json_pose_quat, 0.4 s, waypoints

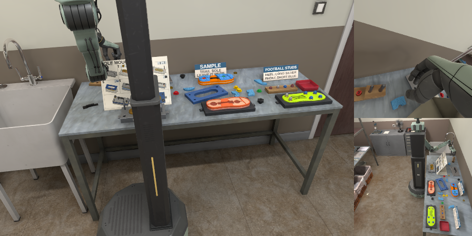R 105 -650 206, -1 -3 -100, -77 -63 2, 26, tips 19 33 149, 31 79 150, 8 79 150, -13 48 80. Base. Camera -174 1000 825, -7 -82 -57, -99 11 -4
{"arm": {"position": [0.105, -0.650, 0.206], "rotation": [0.014, 0.904, -0.428, 0.003], "gripper": 0.026, "thumb": [0.019, 0.033, 0.149], "index": [0.031, 0.079, 0.150], "middle": [0.008, 0.079, 0.150], "ring": [-0.013, 0.048, 0.080]}, "base": [0.000, 0.000, 0.000]}

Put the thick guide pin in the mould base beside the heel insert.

{"arm": {"position": [0.154, -0.705, 0.115], "rotation": [-0.002, 0.867, -0.498, -0.003], "thumb": [0.020, 0.034, 0.149], "index": [0.031, 0.078, 0.150]}}
